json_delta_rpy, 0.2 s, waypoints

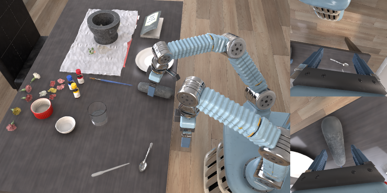R 577 -104 46, 16 -4 -99, 23 97 0, 76. L 425 203 161, 0 0 -100, 0 100 0, 94. Camera 465 785 1046, 11 -63 -77, -99 -13 -3

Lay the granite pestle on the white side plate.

{"right": {"position": {"x": 2.6, "y": -1.3, "z": -17.6}, "rotation": {"roll": 0.3, "pitch": -0.3, "yaw": 0.0}}, "left": {"position": {"x": 0.1, "y": -0.1, "z": 0.0}, "rotation": {"roll": 0.0, "pitch": -0.1, "yaw": 0.0}}}
